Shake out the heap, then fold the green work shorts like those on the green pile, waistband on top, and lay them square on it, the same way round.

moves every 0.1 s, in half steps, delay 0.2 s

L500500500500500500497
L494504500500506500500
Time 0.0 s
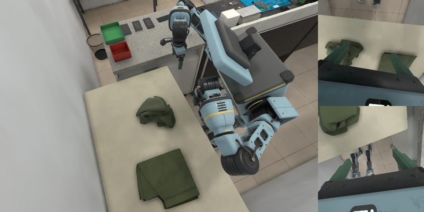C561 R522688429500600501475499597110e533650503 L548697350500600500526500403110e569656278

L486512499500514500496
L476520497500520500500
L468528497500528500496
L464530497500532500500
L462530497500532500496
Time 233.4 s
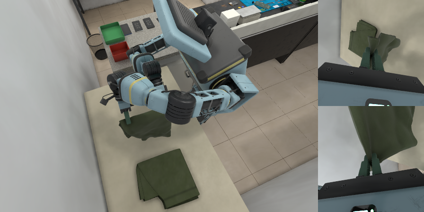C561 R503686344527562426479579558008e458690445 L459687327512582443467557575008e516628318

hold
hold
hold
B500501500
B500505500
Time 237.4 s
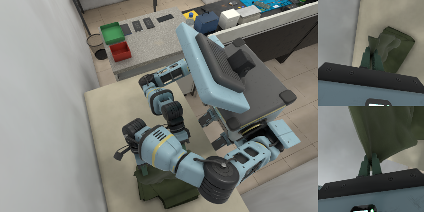C561 R525687287527562426479579558008e481690388 L482687270512582443467557575008e539628261

hold
hold
hold
hold
hold
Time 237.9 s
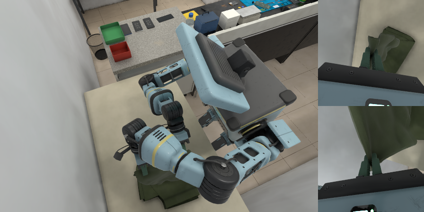C561 R525687287527562426479579558008e481690388 L482687270512582443467557575008e539628261

hold
hold
hold
hold
hold
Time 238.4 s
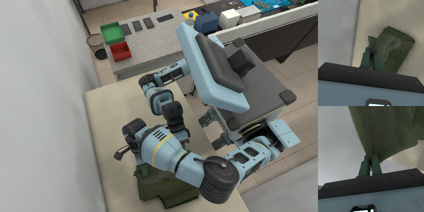C561 R525687287527562426479579558008e481690388 L482687270512582443467557575008e539628261

hold
hold
hold
hold
hold
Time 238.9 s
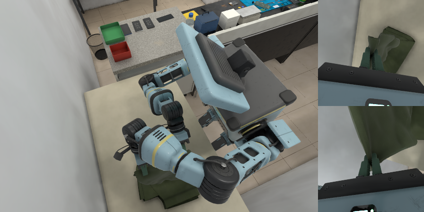C561 R525687287527562426479579558008e481690388 L482687270512582443467557575008e539628261

hold
hold
hold
hold
hold
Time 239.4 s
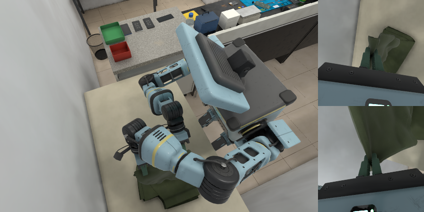C561 R525687287527562426479579558008e481690388 L482687270512582443467557575008e539628261

hold
hold
hold
hold
hold
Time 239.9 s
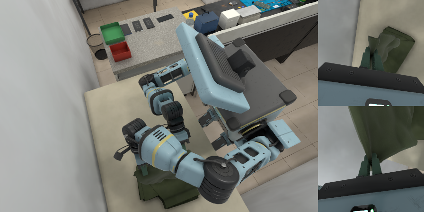C561 R525687287527562426479579558008e481690388 L482687270512582443467557575008e539628261

Re492480506
Re486462513
R504496494e488460506 L502496494
R522476449496500498500e508462456 L520476447496500500500
R544460392494500496500 L540458390492500498500
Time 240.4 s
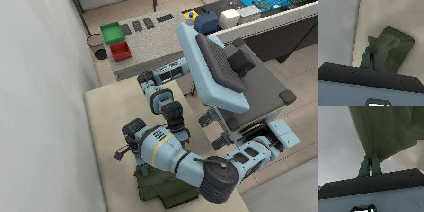C561 R525686287527562426479579558008e480686390 L482687270512582443467557575008e539628261

R562482350492500496500 L556480350490498498500e575488415
R570520333490500496500 L564520331490498496500e579508409
R562558352490500496500 L556558352492498496500e567526419
R527626433 L524626435e506556458
R493682522498500500500 L489682524e446582498
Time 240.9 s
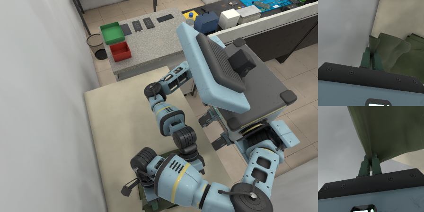C561 R539686252528556422482583553008e491679365 L495686235514577438467563571008e554626243

R458678600502500502500 L456678604502502502500e402588544
R445644638508498504500 L445644640506502504500e395582574
R459606620510498504500e470562611 L457604622506500502500e419566571
R475576581510498504500e489542576 L473574583506500502500e448550554
R480548561510498504500e488516556 L478548563506500504500
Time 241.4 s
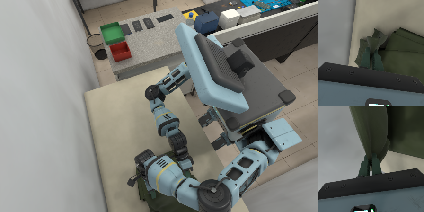C561 R532727269527559424480581555008e490701378 L488727252514578439467562572008e540646246

R480530553510500502500e484502547 L480528555
R485514535 L485510535
R494504512502498500500 L494502512502502500500
hold
hold
